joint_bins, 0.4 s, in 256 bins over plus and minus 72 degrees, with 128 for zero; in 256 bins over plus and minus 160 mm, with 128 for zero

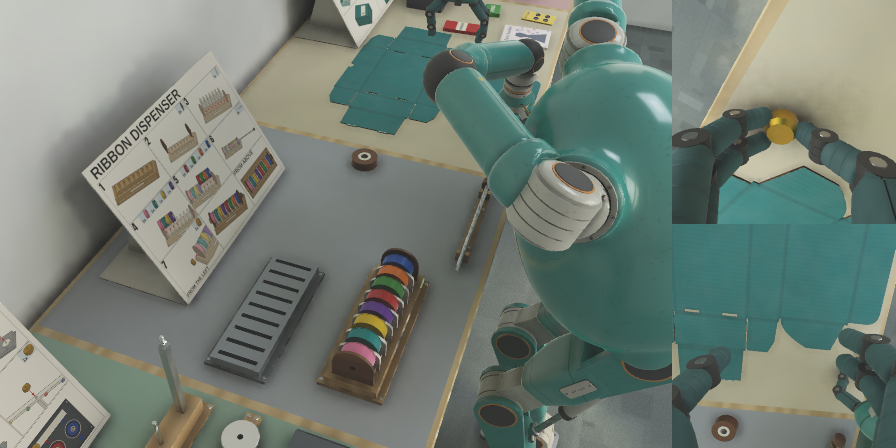R joints 116 111 -72 125 105 -101 -148, 380 -402 989, 2 -17 -98, -99 -15 0, 87, tips 0 -53 146, 12 52 147, -12 51 147. L joints 134 -15 -88 74 93 -66 -29, 224 -317 798, 7 -16 -98, 84 55 -3, 18, tips 0 17 144, 12 -17 146, -12 -18 146. Torso joints 383. Base. Camera 93 1031 1750, 27 -68 -68, -93 -37 -1

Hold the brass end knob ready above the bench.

128 128 128 128 128 128 128 176 128 128 128 128 128 128 128 128 128 133 131 132 130 132 126 127 3 128 128 128 128 128 128 128 128 128 127 128 128 128
